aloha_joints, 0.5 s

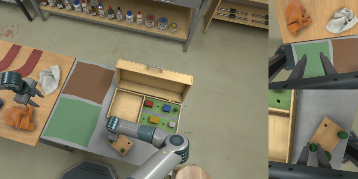R joints 72 40 -110 117 -118 70 -5, 461 -184 47, 0 0 -100, -100 0 0, 25. L joints 91 56 -98 125 -94 83 -20, 494 275 255, 0 0 -100, 100 1 0, 49. Torso joints 840. Base. Camera 268 -339 1265, 39 10 -92, 25 -97 0
[1.586, 0.974, -1.712, 2.175, -1.643, 1.456, -0.356, 0.38, 1.258, 0.696, -1.912, 2.043, -2.065, 1.225, -0.091, 0.19, 0.840, 0.000, 0.000, 0.000]

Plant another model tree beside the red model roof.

[1.586, 0.974, -1.712, 2.175, -1.644, 1.456, -0.356, 0.38, 1.345, 0.729, -1.868, 2.134, -1.972, 1.298, -0.082, 0.17, 0.840, 0.000, 0.000, 0.000]
